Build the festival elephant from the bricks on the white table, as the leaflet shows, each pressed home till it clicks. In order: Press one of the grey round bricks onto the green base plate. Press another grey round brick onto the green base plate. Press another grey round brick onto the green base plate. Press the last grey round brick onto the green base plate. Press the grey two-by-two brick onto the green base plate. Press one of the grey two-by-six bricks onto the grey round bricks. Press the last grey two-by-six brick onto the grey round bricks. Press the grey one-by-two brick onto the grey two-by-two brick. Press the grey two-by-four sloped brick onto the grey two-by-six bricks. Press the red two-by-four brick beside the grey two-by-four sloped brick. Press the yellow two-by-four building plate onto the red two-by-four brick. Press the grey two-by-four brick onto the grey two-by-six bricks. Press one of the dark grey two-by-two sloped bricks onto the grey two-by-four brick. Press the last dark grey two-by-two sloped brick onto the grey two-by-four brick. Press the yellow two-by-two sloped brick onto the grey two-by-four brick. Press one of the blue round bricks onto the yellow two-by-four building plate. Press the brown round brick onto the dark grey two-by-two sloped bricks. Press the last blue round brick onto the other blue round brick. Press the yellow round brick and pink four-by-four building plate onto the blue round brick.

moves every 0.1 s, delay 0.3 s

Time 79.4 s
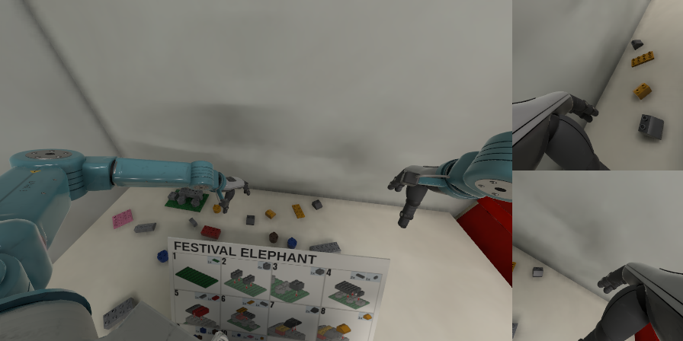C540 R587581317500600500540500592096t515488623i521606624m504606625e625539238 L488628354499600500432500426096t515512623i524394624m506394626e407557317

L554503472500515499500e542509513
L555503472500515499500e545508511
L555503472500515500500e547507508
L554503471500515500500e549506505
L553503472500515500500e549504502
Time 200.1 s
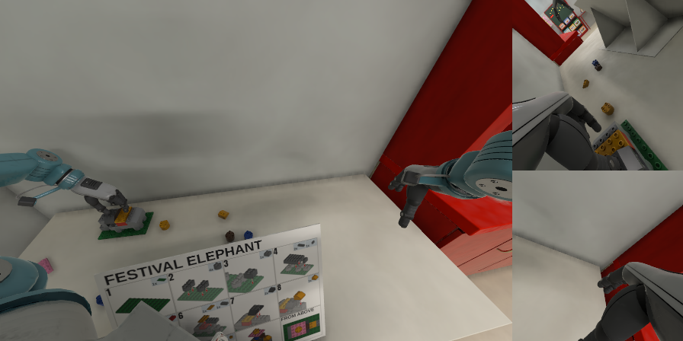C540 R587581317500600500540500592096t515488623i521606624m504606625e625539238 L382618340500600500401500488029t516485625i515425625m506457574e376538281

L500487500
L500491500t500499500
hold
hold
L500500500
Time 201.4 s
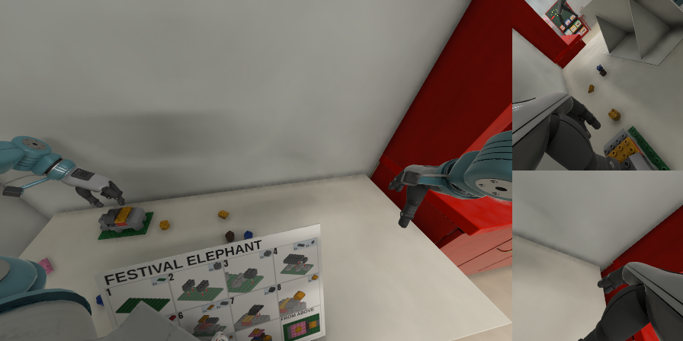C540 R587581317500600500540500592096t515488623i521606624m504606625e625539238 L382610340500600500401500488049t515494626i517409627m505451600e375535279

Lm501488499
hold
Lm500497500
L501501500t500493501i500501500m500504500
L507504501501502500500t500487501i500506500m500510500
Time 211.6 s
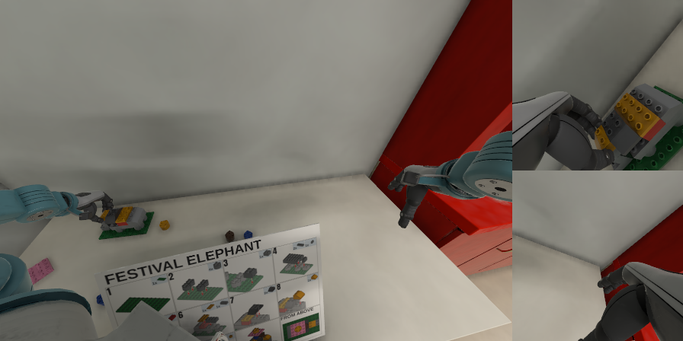C540 R587581317500600500540500592096t515488623i521606624m504606625e624539238 L367627341487599500511501401025t514473624i523432625m506433624e371533261

L500500500t500501500i500499500m500499500
Lt500502500i500498500m500499500
Lt500502500i500498500m500498500
Lt500507500i500493500m500494500
Lt501506500i500492500m500494500
Lt501504500i501492500m500497500
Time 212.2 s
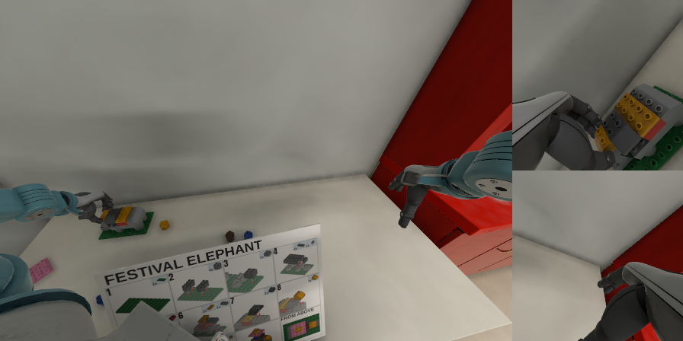C540 R587581317500600500540500592096t515488623i521606624m504606625e625539238 L367626340488599499511500401031t514476624i523430625m506430625e371533261

L500498500i501498500
L500493500
L500487500
L500482500i500501500
L505483499500501499500t500501500m500499500
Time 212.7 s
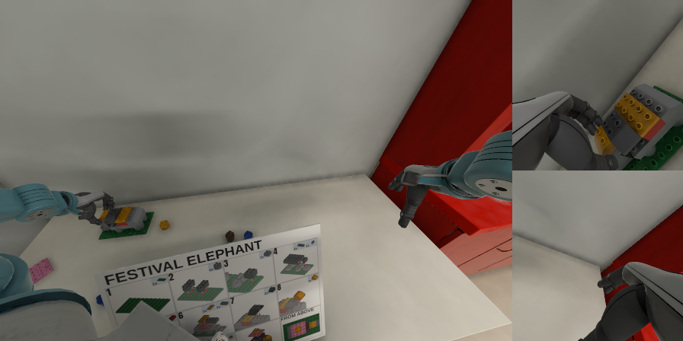C540 R587581317500600500540500592096t515488623i521606624m504606625e625539238 L367626340488599499511500401044t515482624i524421625m506425625e371532260

L514487498500503498500i500502500
L526493498500505498500e500499494
L540499497500507498500e499505495
L550502495500509497500e498509496
L556504495500510496500
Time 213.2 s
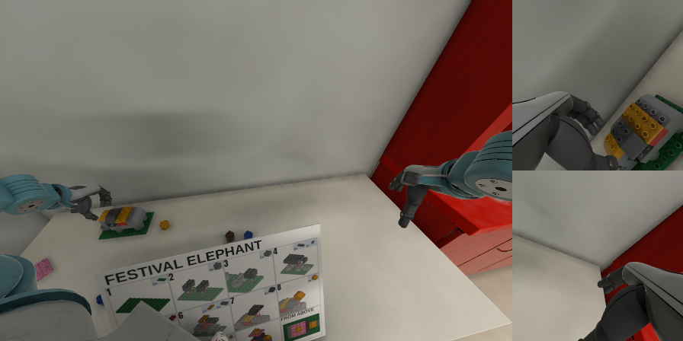C540 R587581317500600500540500592096t515488623i521606624m504606625e625539238 L372618339489599499508500400044t515482624i524423625m506424625e371528257

L559506495500510496500
L561508494499511496500
L560507494499511497500
L560507494499511497500
L560507495500511496500
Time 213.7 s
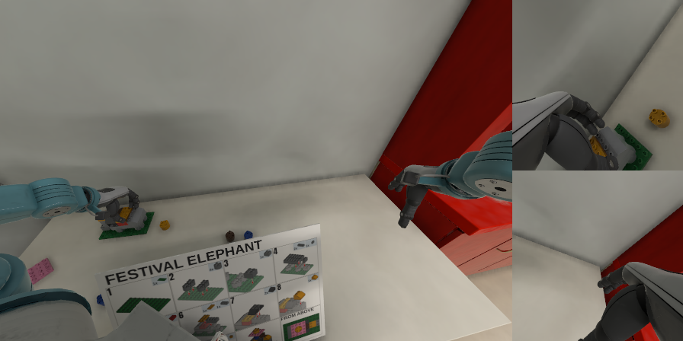C540 R587581317500600500540500592096t515488623i521606624m504606625e625539238 L401620337495600501490500400044t515482624i524424625m506424625e371533260

L560507495499510497500
L560507495499510497500
L560507495499511497500
L560506495499511497500
L560506495499511497500
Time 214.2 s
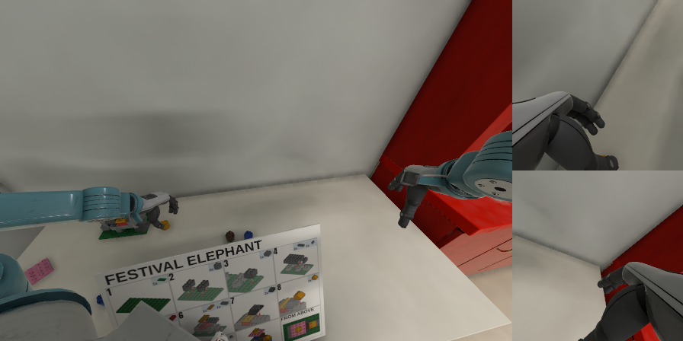C540 R587581317500600500540500592096t515488623i521606624m504606625e625539238 L433624334500600500471500404044t515482624i524424625m506424625e374541277

L560507494499511497500
L560507494498510497500e534514546
L557507495498510497500e537513542
L552506497499509497500
L545507496498508497500
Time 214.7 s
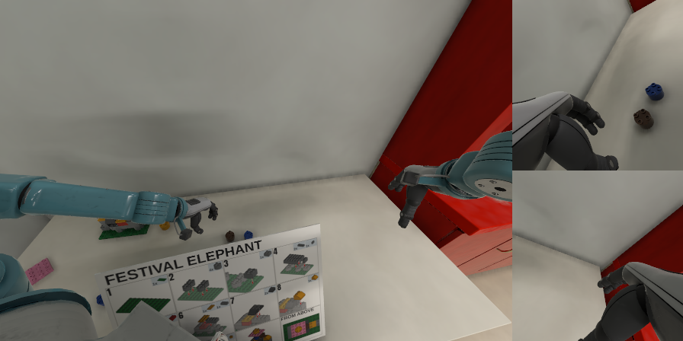C540 R587581317500600500540500592096t515488623i521606624m504606625e625539238 L466628331505600497452500412044t515482624i524424625m506424625e388550301

L536507497498507497500
L527507498499505498500
L518508498500503499500
L509507499500502499500
L503503500
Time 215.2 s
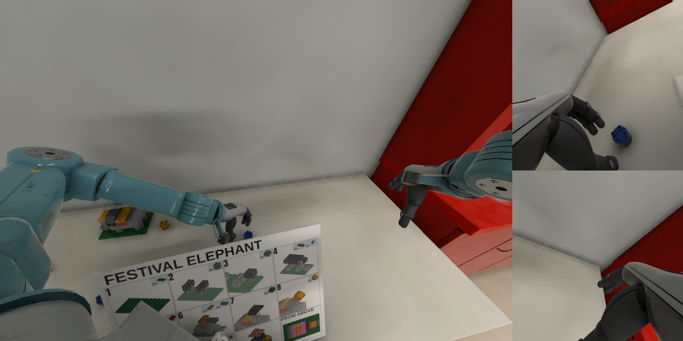C540 R587581317500600500540500592096t515488623i521606624m504606625e625539238 L491631329509599493439500420044t515482624i524424625m506424625e404556315

hold
L500500500
hold
L500503501
L499508502500499500500
L499512502
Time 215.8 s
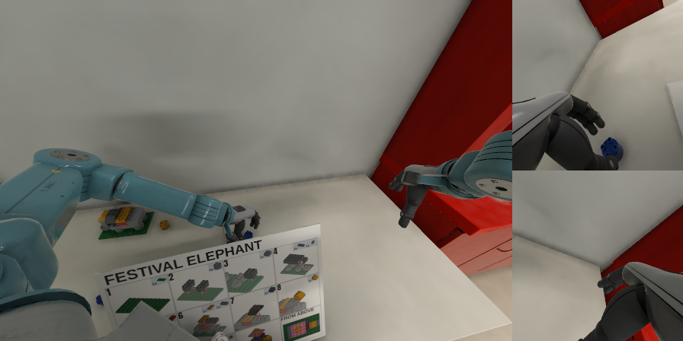C540 R587581317500600500540500592096t515488623i521606624m504606625e625539238 L494633329510599492437500422044t515482624i524424625m506424625e406558316

L500513501
L500512500e504504501
L500510500
L500507500
hold
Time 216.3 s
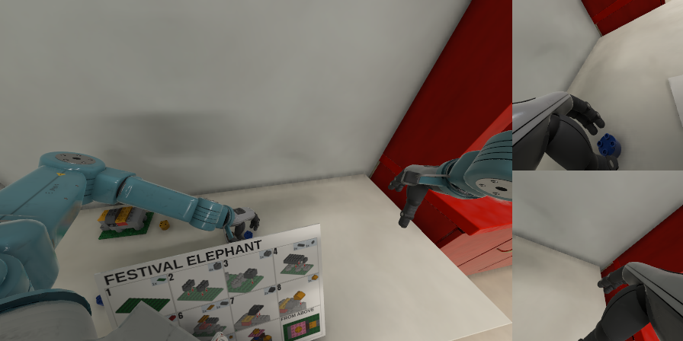C540 R587581317500600500540500592096t515488623i521606624m504606625e625539238 L494638329510599492438500421044t515482624i524424625m506424625e408560316

hold
Lt500498500i500502500m500502500
Lt500492500i500508500m500507500
Lt500489500i500512500m500511500
Lt500489500i500510500m500510500
Lt501494499i499503499m500503499
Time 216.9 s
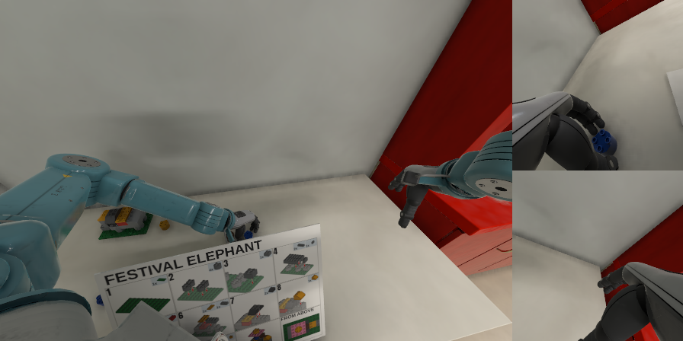C540 R587581317500600500540500592096t515488623i521606624m504606625e625539238 L494641329510599492438500421038t515480624i524427625m506427625e408561316

Lt502483495i498506498m500506497
Lt503471489i498512495m500512494
Lt503469488i498515495m499514494
Lt503469488i498518495m499516494
hold
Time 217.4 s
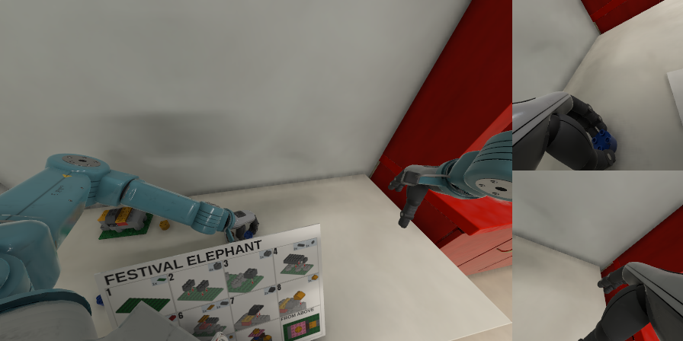C540 R587581317500600500540500592096t515488623i521606624m504606625e625539238 L494641329510599493438500421025t515472624i524433625m506433625e408561316

hold
Lt503470488i497516495
Lt503472489i497514495m500514494
L500499500t502474491i498513496m500512495
L498493501500499500500t502475491
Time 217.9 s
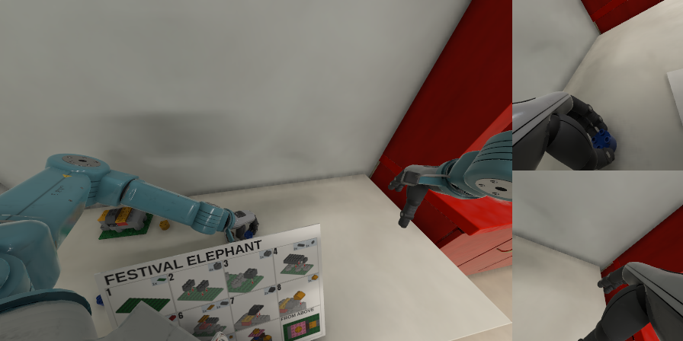C540 R587581317500600500540500592096t515488623i521606624m504606625e625539238 L494641329510599492438500421023t515472624i524434625m505434625e408561316

L494486503500497500500
L483481507500493500500t502476492i498513496m500512496
L471481511500489500500t502477492i498512496m500511496
L460484516500486500500
L451488520500484500500
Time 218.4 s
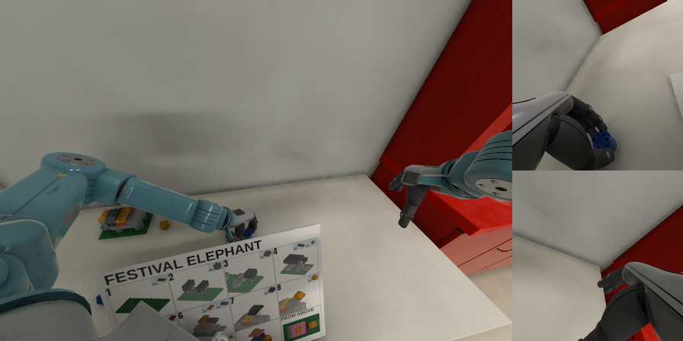C540 R587581317500600500540500592096t515488623i521606624m504606625e625539238 L492637330510599493441500419023t515472624i524434625m505433625e404558314

L446494521500484500500
L445499522500485500500t502476492i498513496m500512495
L445502521500488500500
L445503520500490501500
L444502517500491501500
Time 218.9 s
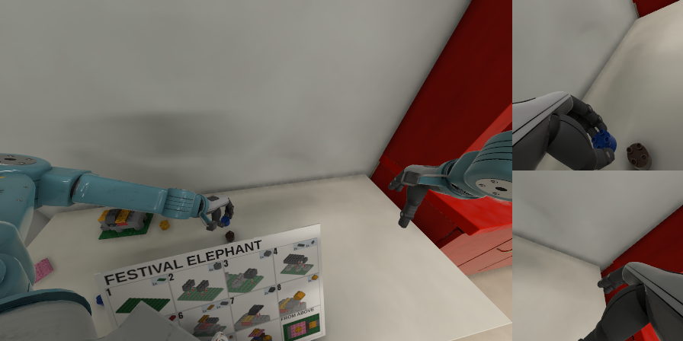C540 R587581317500600500540500592096t515488623i521606624m504606625e625539238 L468630340512599496465500406024t515472624i524434625m505433625e388551301

L443501514500492500500
L442499510500493500500
L442496506500494500500
L442492502500494500500e486488468
L442488497500495501500e488489466
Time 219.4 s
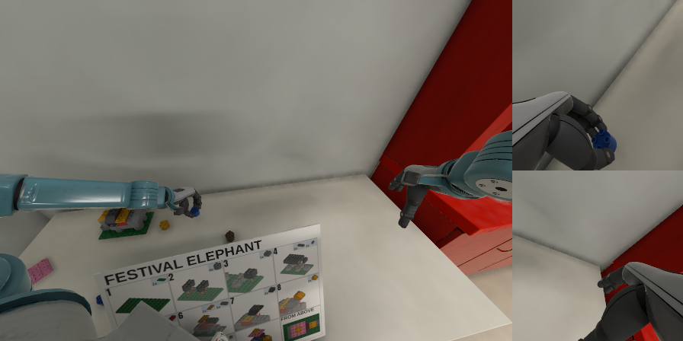C540 R587581317500600500540500592096t515488623i521606624m504606625e625539238 L437631349512599498482500402024t515472624i524434625m506433625e378544286

L444485493500496501500
L446483490500496500500
L451484489500496500500t501475491
L457484490500497500500
L464487491500497500500
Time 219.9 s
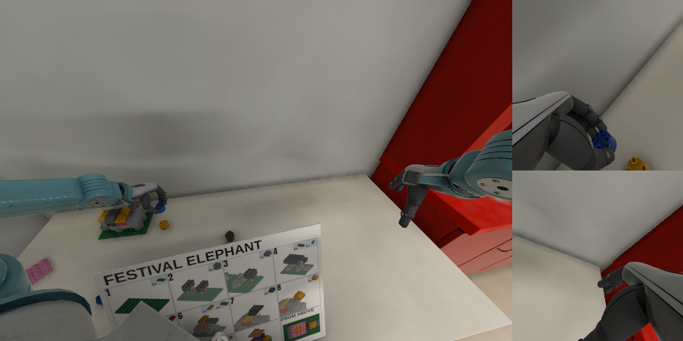C540 R587581317500600500540500592096t515488623i521606624m504606625e625539238 L406625348512599499491500400024t515472624i524434625m506433625e372535269

L471490492e499492486
L479494493500499500500m500513495e498500486
L486498495500499500500e499501492
hold
L499500500
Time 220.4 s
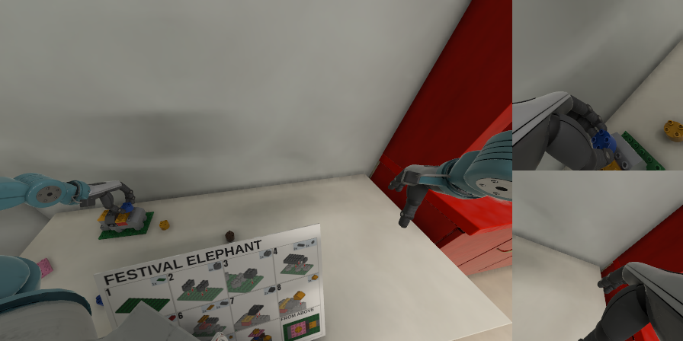C540 R587581317500600500540500592096t515488623i521606624m504606625e625539238 L386618343512599500496501400024t514472624i524434625m506433625e372528261

hold
hold
hold
L500502500
L499504499499499500500
L499507499
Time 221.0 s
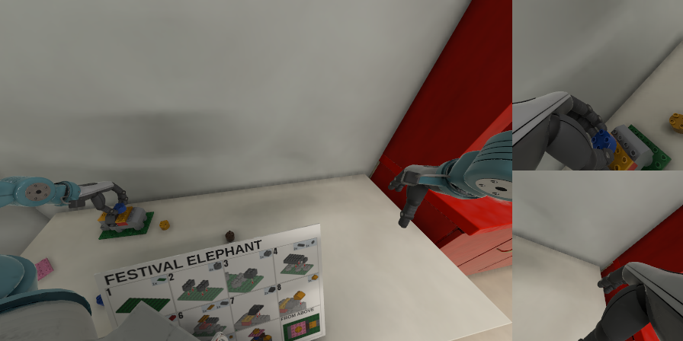C540 R587581317500600500540500592096t515488623i521606624m504606625e625539238 L384618342512599500497500400024t514472624i524434625m506433625e372528260

L500509500500499500500
L499508500
L498504500
L498502500
L499502500
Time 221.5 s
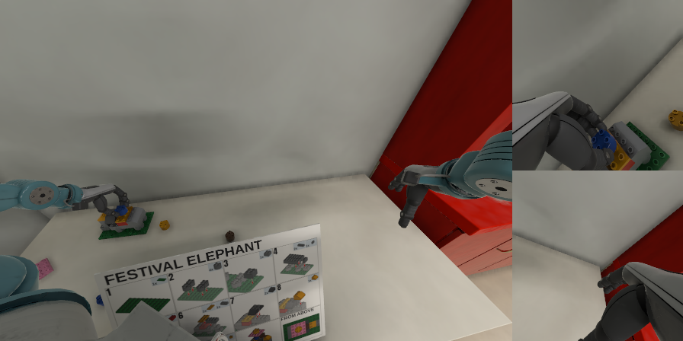C540 R587581317500600500540500592096t515488623i521606624m504606625e625539238 L383621342512599499499500400024t514472624i524434625m506433625e372529262

L500503500
L500503500
L500504500
L500507499
L500509499
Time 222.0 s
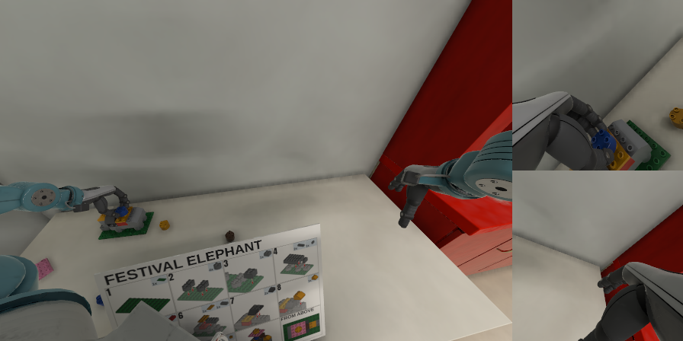C540 R587581317500600500540500592096t515488623i521606624m504606625e625539238 L383622342512599500499500400024t514472624i524434625m506433625e372529263

L500510500
L499508499
L499508499t503472490i498513496
Lt503471489i498514496m500513495
Lm500514495
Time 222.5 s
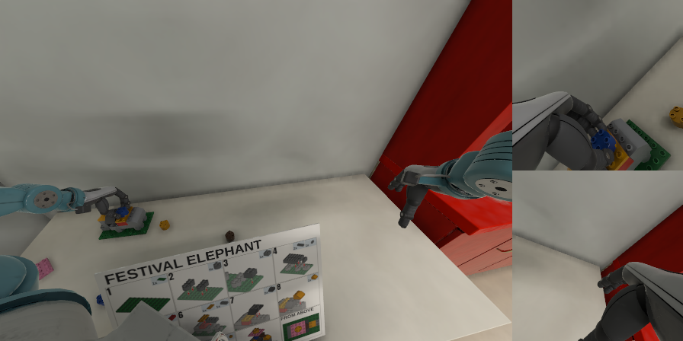C540 R587581317500600500540500592096t515488623i521606624m504606625e624539238 L383624343512599501499501400023t514472624i524434625m506434624e371530264

Lt502477493i499511497m500510497
L500505499t501492498i499504499m500504499
L500503499t500501500i500499500m500499500
L500502500t500501500i499499500
L500500500t500502500i500498500m500498500
Lt500502500i500498500m500498500
Lt500506500i500494500m500494500
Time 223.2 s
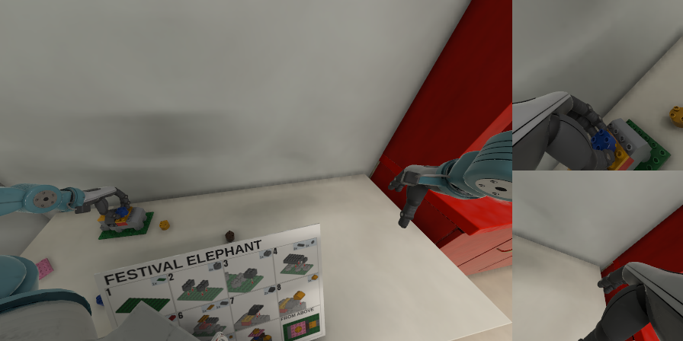C540 R587581317500600500540500592096t515488623i521606624m504606625e625539238 L383624342512599500499500400027t514474624i524432625m506432624e372530264

Lt500506500i500494500m500492500
Li500496500m500494500
L500499500t501502500
L500496500
L500492500m500501500
